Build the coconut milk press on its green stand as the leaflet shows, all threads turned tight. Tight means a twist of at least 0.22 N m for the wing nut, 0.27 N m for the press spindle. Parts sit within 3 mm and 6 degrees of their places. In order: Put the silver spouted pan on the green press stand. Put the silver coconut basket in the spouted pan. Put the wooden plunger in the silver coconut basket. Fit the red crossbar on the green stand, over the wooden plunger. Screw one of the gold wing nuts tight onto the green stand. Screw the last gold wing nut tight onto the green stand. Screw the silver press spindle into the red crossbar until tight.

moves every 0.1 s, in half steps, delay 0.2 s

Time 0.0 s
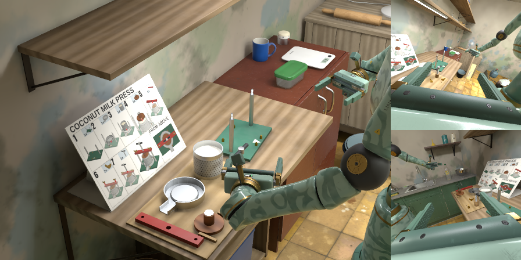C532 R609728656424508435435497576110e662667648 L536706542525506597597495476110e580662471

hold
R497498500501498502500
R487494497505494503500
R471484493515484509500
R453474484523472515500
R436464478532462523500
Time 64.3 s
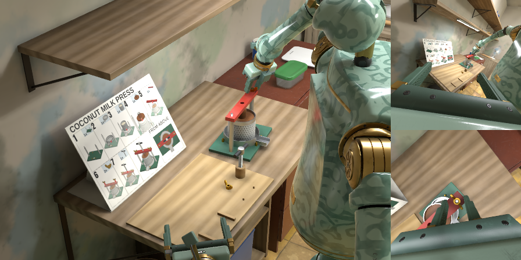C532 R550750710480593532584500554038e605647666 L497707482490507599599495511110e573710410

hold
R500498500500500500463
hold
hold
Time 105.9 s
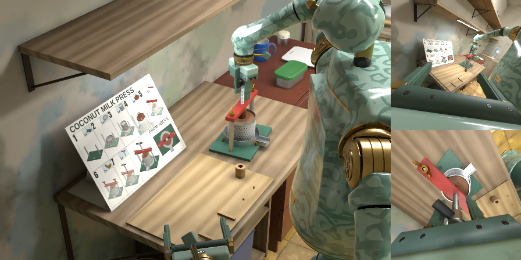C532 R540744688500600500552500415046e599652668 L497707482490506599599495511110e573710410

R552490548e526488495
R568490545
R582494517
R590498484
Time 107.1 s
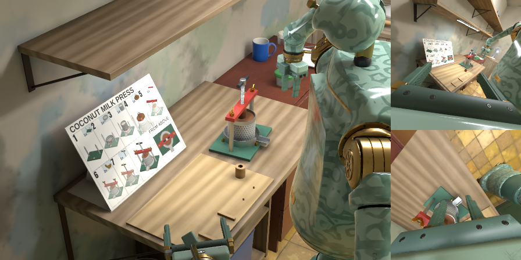C532 R585742687500600501552500415046e624634656 L497707482490506599599495511110e573710410

hold
hold
R500498500
hold
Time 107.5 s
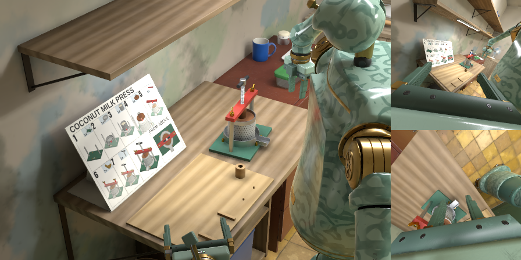C532 R587742686500600500552500415046e625633655 L497707482490507599599495511110e573710410

hold
hold
hold
hold
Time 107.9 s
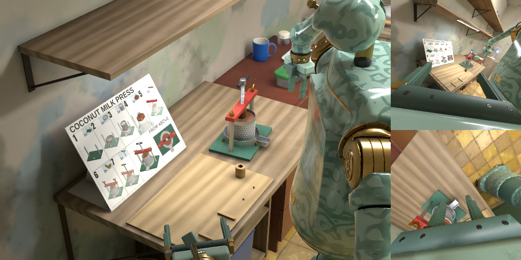C532 R587742686500600500552500415046e625633655 L497707482490506599599495511110e573710410

hold
hold
hold
hold
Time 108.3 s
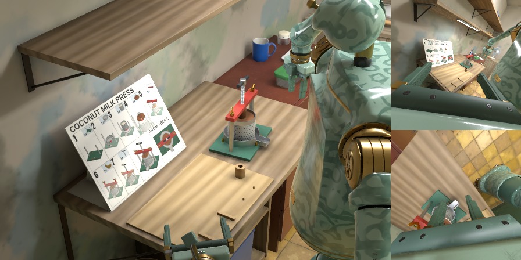C532 R587742686500600500552500415046e625633655 L497707482490506599599495511110e573710410

hold
hold
hold
hold
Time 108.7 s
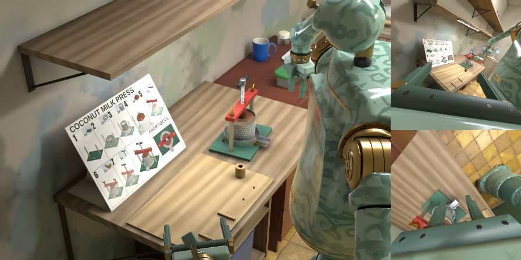C532 R587742686500600500552500415046e625633655 L497707482490506599599495511110e573710410

done
